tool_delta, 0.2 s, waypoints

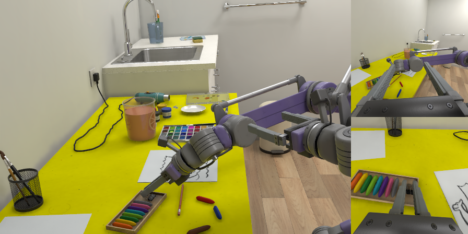R -119 561 1052, -73 64 24, 32 0 95, 16. L 186 307 854, -42 7 90, 90 -11 43, 80. Camera 588, -2 31 95, 100 7 0

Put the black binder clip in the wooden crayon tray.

R500500500500500500515 L500500500
